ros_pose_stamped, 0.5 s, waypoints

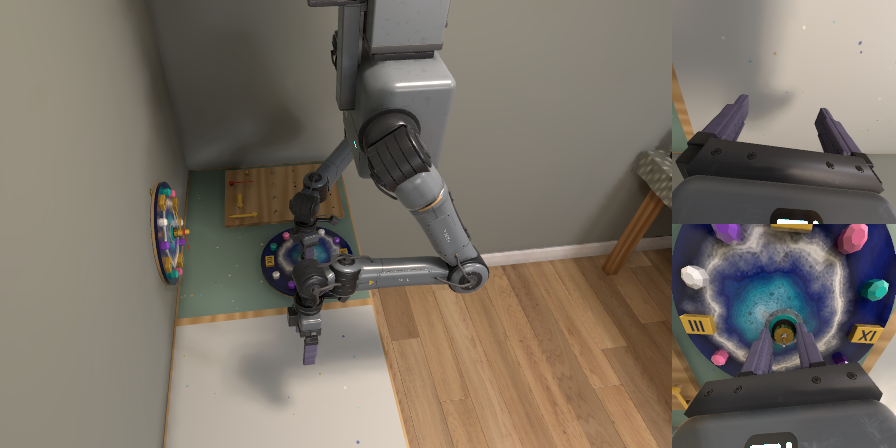R 200 -51 47, 0 0 -100, -25 97 0, 35. L 246 348 171, 9 18 -98, -7 98 18, 94. Base. Camera 296 986 1233, -13 -69 -71, -99 15 3
right_pose: {position: {x: 0.1999, y: -0.0511, z: 0.0470}, orientation: {x: 0.124, y: -0.992, z: 0.000, w: 0.002}}
right_gripper: {position: 0.0347}
left_pose: {position: {x: 0.2455, y: 0.3485, z: 0.1710}, orientation: {x: -0.033, y: 0.994, z: 0.090, w: 0.049}}
left_gripper: {position: 0.0940}
base: {forward: 0.0000, left: 0.0000, turn_left: 0.000}

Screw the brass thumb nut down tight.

right_pose: {position: {x: 0.1989, y: -0.0514, z: 0.0469}, orientation: {x: 0.636, y: -0.772, z: 0.002, w: -0.001}}
left_pose: {position: {x: 0.2457, y: 0.3484, z: 0.1710}, orientation: {x: -0.033, y: 0.994, z: 0.090, w: 0.049}}
